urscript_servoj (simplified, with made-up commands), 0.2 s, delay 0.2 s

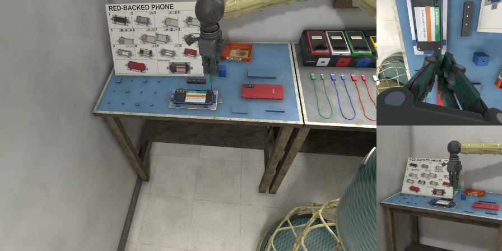R joints 89 38 92 102 89 92 45, 743 -103 964, 0 0 -100, 32 -95 0, 6. Torso joints 641. Base. Camera 271 425 1585, 46 -37 -81, -72 -69 -9
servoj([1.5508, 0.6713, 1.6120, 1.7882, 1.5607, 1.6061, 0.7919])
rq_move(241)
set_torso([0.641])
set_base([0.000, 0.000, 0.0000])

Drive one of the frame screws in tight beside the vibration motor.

servoj([1.5491, 0.6710, 1.6099, 1.7885, 1.5579, 1.6042, -0.0456])
rq_move(255)
set_torso([0.643])
set_base([0.000, 0.000, -0.0005])
